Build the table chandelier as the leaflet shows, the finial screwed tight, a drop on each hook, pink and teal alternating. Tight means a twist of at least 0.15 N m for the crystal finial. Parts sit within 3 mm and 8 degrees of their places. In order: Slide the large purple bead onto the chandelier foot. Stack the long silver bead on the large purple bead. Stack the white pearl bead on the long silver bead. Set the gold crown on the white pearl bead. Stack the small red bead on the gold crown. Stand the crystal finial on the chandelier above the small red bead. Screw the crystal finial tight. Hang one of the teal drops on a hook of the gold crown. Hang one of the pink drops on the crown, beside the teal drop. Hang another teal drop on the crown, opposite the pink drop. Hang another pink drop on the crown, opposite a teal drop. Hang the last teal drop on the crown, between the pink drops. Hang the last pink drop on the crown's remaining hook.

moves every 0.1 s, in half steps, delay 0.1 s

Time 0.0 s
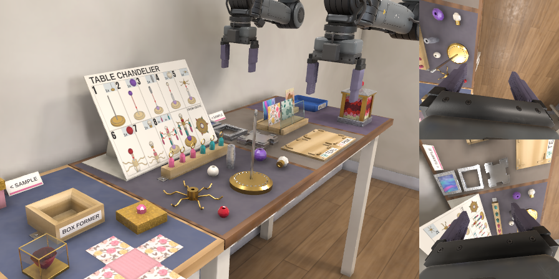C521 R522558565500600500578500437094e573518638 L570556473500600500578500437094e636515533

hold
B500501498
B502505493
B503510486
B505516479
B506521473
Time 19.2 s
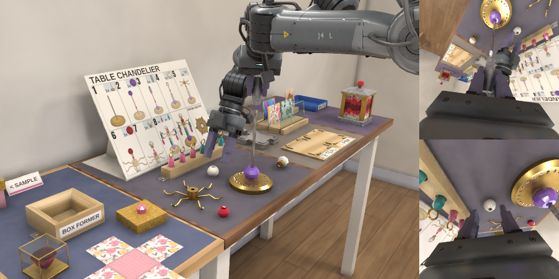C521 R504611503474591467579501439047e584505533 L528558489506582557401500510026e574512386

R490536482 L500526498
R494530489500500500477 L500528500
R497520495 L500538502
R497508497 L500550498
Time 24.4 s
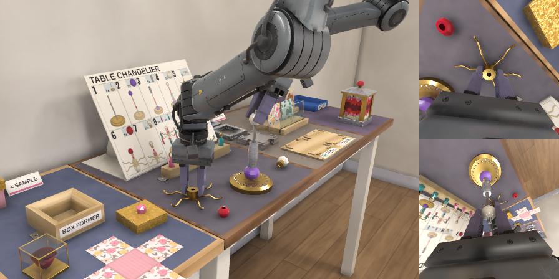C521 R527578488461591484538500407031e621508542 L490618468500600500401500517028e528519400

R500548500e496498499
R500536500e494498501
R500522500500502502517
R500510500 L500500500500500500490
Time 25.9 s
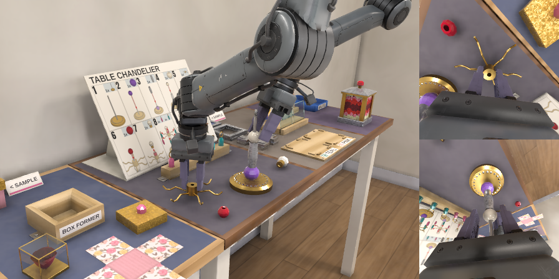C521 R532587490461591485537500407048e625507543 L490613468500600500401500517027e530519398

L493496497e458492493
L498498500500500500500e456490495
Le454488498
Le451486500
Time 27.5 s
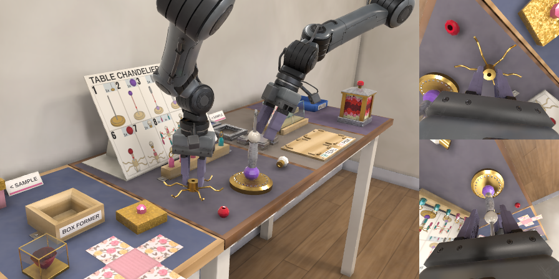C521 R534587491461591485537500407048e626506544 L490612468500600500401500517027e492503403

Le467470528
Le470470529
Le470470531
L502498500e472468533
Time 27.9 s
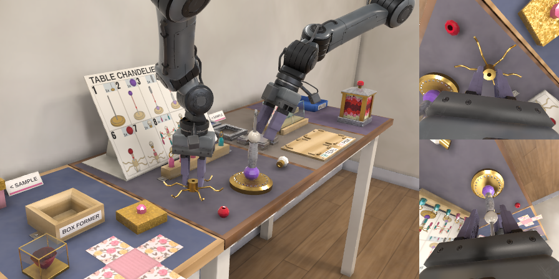C521 R534587491461591485537500407048e626506544 L490612468500600500401500517027e484496408

R518502515498492500500 L509474502e471466519
R547504537498478502500 L519434510500498500500e471466498
R563510556499470504500 L531410518e473470489
R561518562497466505500 L537406521500498498500e478476495
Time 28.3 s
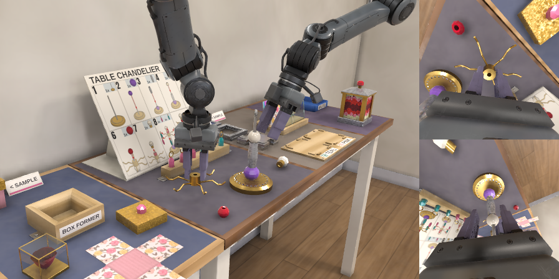C521 R538587494461590481544500410048e630503548 L492605469500600500401500516027e478489411

R549528565497466503500 L540408522e485480505
R540534569497466503500 L542410524498498500500e486478519
R536538570497466503500 L547412527e489476533
R532542571497466503500 L552416530500498500500e491474543
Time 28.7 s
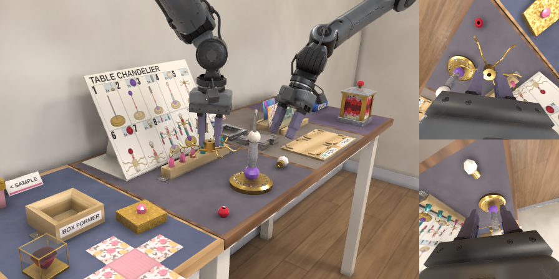C521 R550593508465589470565500424048e635495557 L501585473500600500401500515027e473484412

R528548563497466503500 L556420533500496500500e489462562
R524554554497466503500 L563428535e492448584
R514552536498472502500 L569442536500498498500e501442596
R503546514498482500500 L572458538500498498500e512442600
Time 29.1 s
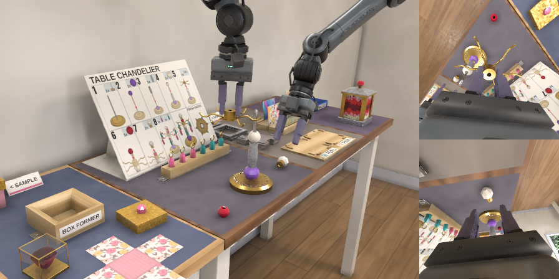C521 R556604522472587459583500444048e631493560 L513568480499600500401499513027e471475425

R500532500500492500500 L562474531498498500500e520452590
L549486526500498500500e523464569
R502502500 L532496517e517482539
R500500498500500500500 Le508492517
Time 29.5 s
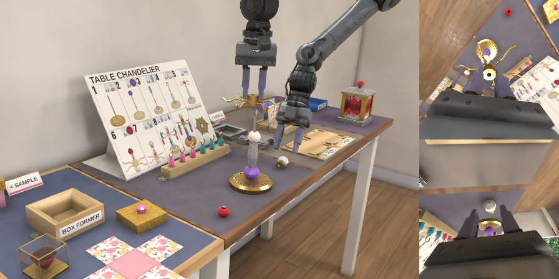C521 R557610524475586456587500451048e625495558 L527561487500600500401500511027e475465444

hold
hold
hold
hold
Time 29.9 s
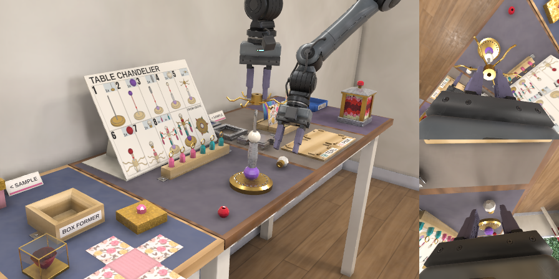C521 R557610524475586456587500451048e625495558 L528561488500600500401500511027e476464446

L500498500
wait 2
L500502500
L500512502
L500524502
L500524502
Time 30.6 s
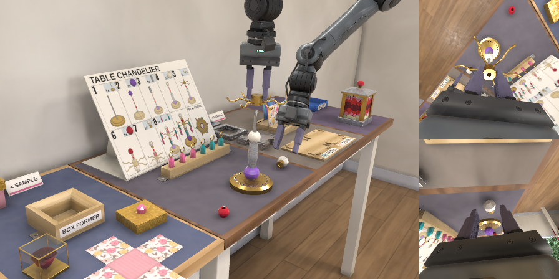C521 R557610524475586456587500451048e625495558 L528562488500600500401500511027e476464446

L500520500
L498530500
L500544500
L500550500
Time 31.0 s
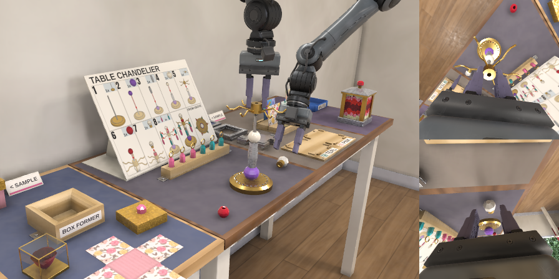C521 R557610524475586456587500451048e625495558 L528568488500600500401500511027e477468445

L500550500
L500538500
L500524500500500500517
L500512500
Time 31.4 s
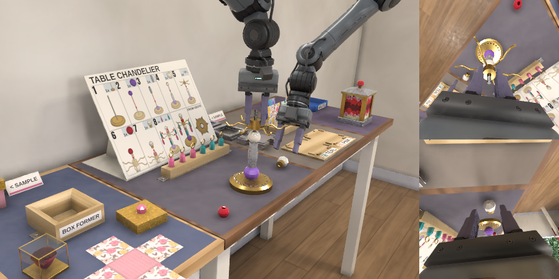C521 R557610524475586456587500451048e625495558 L528579488500600500401500511027e480473445

hold
hold
hold
hold
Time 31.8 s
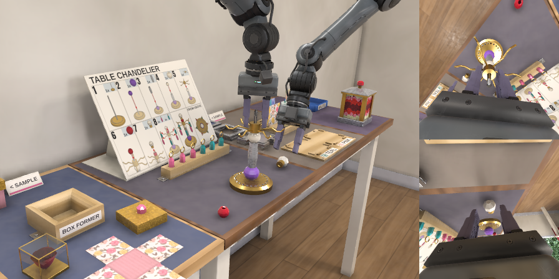C521 R557610524475586456587500451048e625495558 L528580488500600500401500511041e481474445

hold
hold
L496486472e483486487
L488476443500498500500
L472480420504494499500
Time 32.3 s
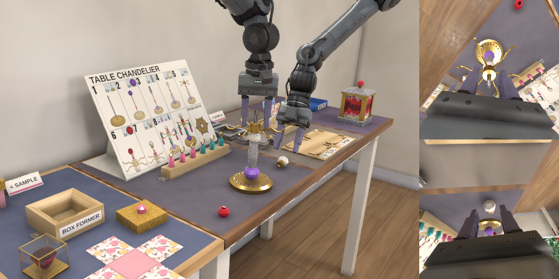C521 R557610524475586456587500451048e625495558 L528579486500600500401500511044e479473444

L457494415510492500500
L441520427512490499500e454490393
L431548446512488499500e468496399
R500500502 L436566449514488499500e481506406
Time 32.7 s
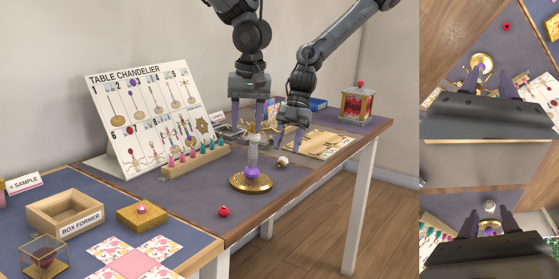C521 R557610524475586456587500451048e625495558 L519578469500600506400500505044e469470425

L450572441514490499500e496524398
L473572432512490499500e511538389
L490572426513488501500e525546390
L500574434515488501500e530542414
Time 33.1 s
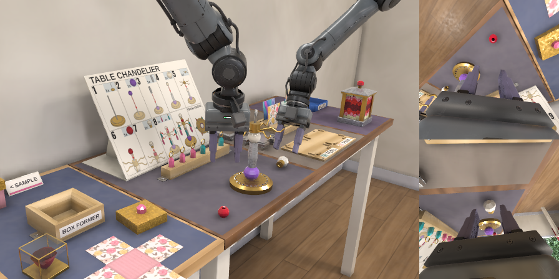C521 R557610524475586456587500451048e625495558 L508593457500599515400500497044e468475403

L503572450515490501500e537544435
L503560475511492502500e533540464
L503546493506496501500
L501526504504498501500
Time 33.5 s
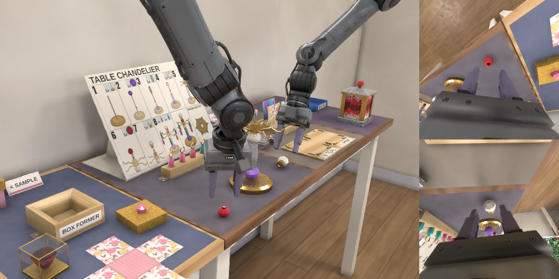C521 R557610524475586456587500451048e625495558 L508608446497597524401500489044e474484388

hold
hold
hold
hold
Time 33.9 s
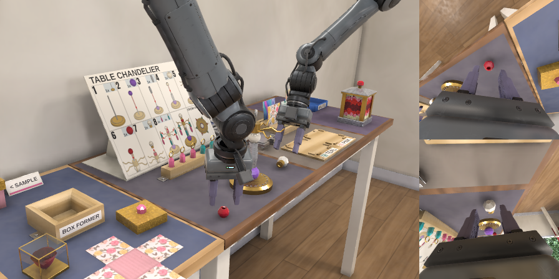C521 R557610524475586456587500451048e625495558 L508611446496597526401500488044e476486389

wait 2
L499518506
L500536510
L503538512
L502530510500500498475
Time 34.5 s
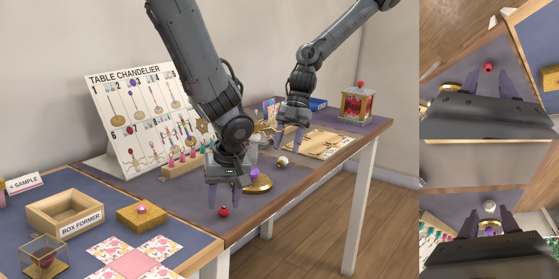C521 R557610524475586456587500451048e625495558 L508615447496597526401499488044e478489391

L499518506
L498508502500500500500
hold
L500502500
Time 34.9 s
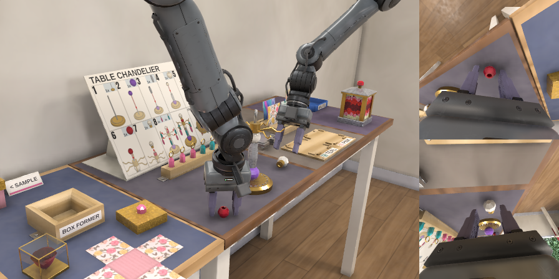C521 R557610524475586456587500451048e625495558 L508620449497597525401500488044e480492393

hold
hold
hold
L500478502500500500492
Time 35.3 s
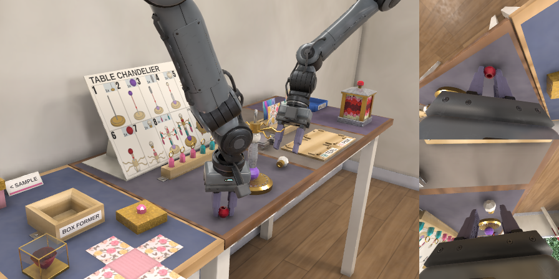C521 R557610524475586456587500451048e625495558 L508620448497597525401500488025e480492393

L503452505e477472489
L505426515e471462488
L512412528e471460490
L516406537e474464495
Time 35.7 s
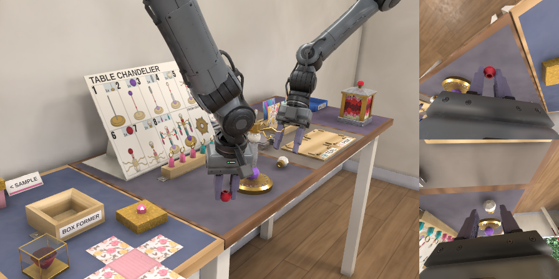C521 R557610524475586456587500451048e625495558 L509610450497597526401500488025e476487391

L520408543e478472503
L522410546e482478512
L525412548e487482523
L526414554e490488537
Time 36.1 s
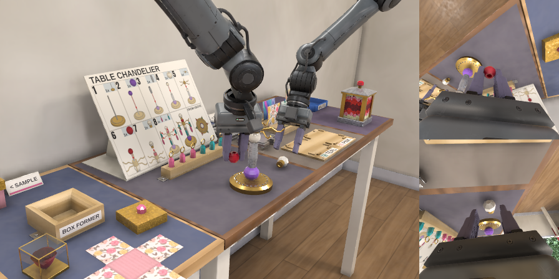C521 R557610524475586456587500451048e626495558 L514587460497597526401500488025e471480391

L527420560e493494553
L531428567e497500572
L534436572e505504587
L537452574e514510593
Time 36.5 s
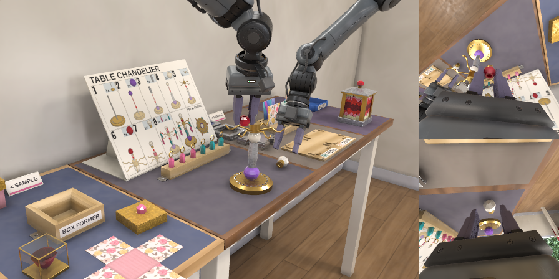C521 R557610524475586456587500451048e625495558 L519572472497597526401500488025e469478402

L534468572e520510590
L529482559e520508573
L522492542
L511498522
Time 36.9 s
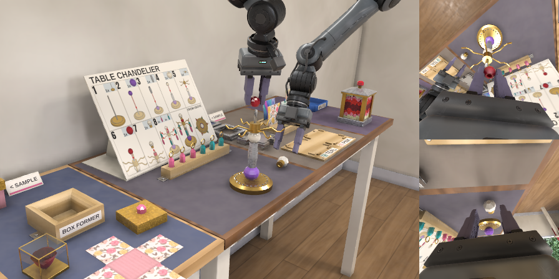C521 R557610524475586456587500451048e625495558 L527564488497597526401500488025e473480421

L504500507
hold
hold
hold
hold
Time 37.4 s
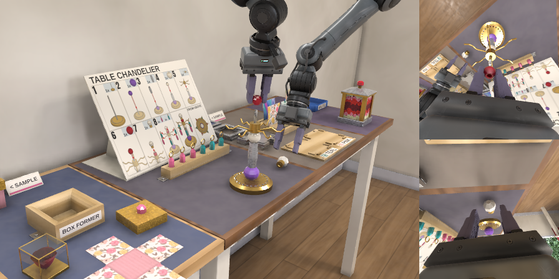C521 R557610524475586456587500451048e625495558 L528564490497597526401500488025e474481424

hold
R496518491 L500510500
R492536481 L500522500
R491540477 L500526498
R493532485502500500477 L500526500
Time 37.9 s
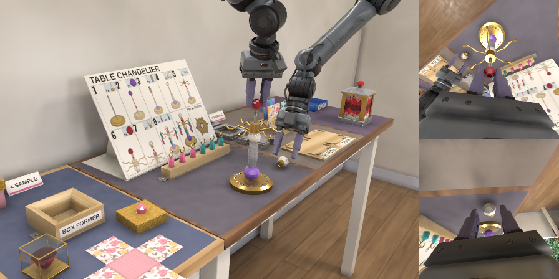C521 R556615521475586456587500451048e623498556 L528567490497597525401500488025e475482424

R496518491 L498530502
R497508495 L500536500
L502532500
L500522500500500500517
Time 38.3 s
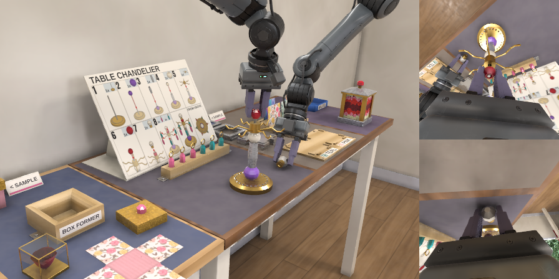C521 R555619519475587457587500451031e620501553 L528574490497597525401500488025e476484422

L498510500
hold
R500500500500500500492
hold
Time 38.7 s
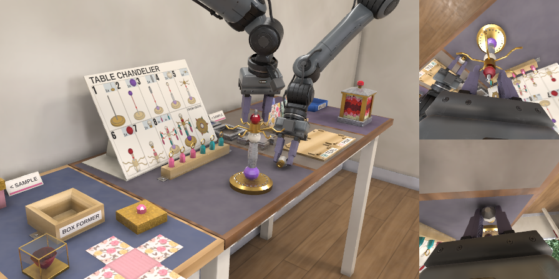C521 R555619520475587457587500451031e620501553 L528576490497597525401500488041e477485422

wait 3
R500488500 L504492472
R500474500 L506484443500500500503e482490463
R500466498507494505500 L501486422494496499500e482488457
R495462497514486507500 L494492415489490498500e486492454
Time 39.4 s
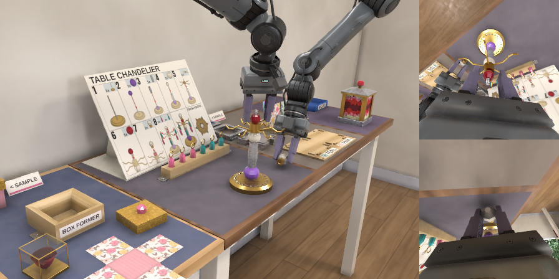C521 R555617520475587457587500451031e622499554 L529575486497597525401500488042e475484418

R495460497521480510500 L486510415485488497500
R493460495523478513500 L478530417483488498500
R493462495525476513500 L486546425485488497500
R493462495525476513500 L501556430485488497500
